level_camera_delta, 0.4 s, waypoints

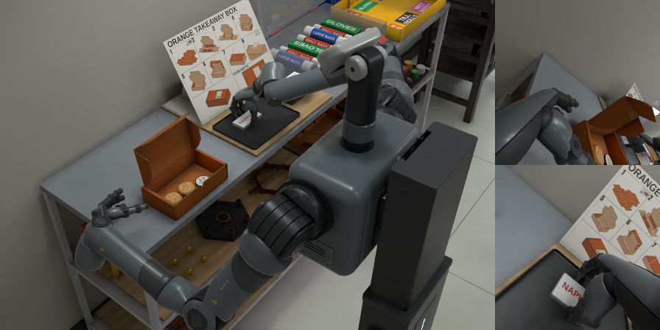R -33 1167 1625, 1 100 0, -79 0 61, 46, tips 17 15 124, 26 77 124, 6 77 124, -15 76 121. L -342 1120 1179, 70 11 70, 70 -26 -66, 96, tips 17 12 122, 29 -105 124, 6 -106 125, -18 -106 121. Base. Camera 2002, -1 65 76, 100 2 0

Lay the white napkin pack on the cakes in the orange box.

R500465500500500500486t500507499i500497499m500498500r500499500 L500499501500500501500t500500500i500500500m500500500r500500500 B500500500
